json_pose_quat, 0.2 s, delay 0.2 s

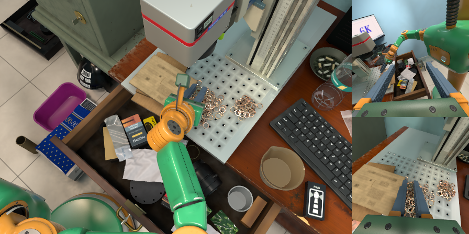R 495 -293 820, 81 -4 -59, -1 -100 5, 15. L 325 98 1052, -36 -88 -32, -88 43 -19, 80. Camera 158 -366 1439, 37 15 -92, 36 -93 -1
{"right": {"position": [0.495, -0.293, 0.820], "rotation": [0.024, 0.891, 0.005, 0.453], "gripper": 0.015}, "left": {"position": [0.325, 0.098, 1.052], "rotation": [0.449, 0.381, -0.717, 0.373], "gripper": 0.080}}

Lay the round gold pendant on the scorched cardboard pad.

{"right": {"position": [0.496, -0.292, 0.821], "rotation": [0.025, 0.890, 0.005, 0.456], "gripper": 0.013}, "left": {"rotation": [0.448, 0.381, -0.718, 0.373]}}
